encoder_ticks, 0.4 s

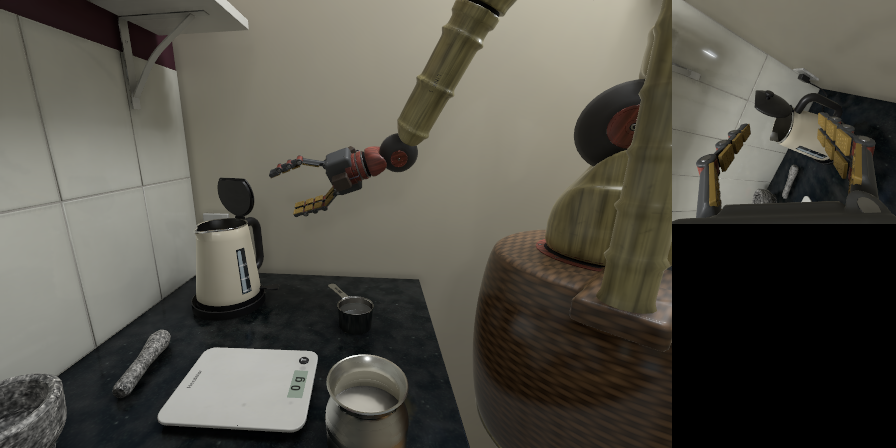R joints -14 -23 79 94 146 44 76, 592 254 286, 74 59 -33, 10 -58 -81, 106. Torso joints 394. Camera -79 620 400, 77 -59 -25, -61 -79 -1
1887,1783,2943,3120,3711,2551,2918,106,394

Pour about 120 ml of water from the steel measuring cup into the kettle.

1830,1750,2802,3229,3630,2281,3002,106,394
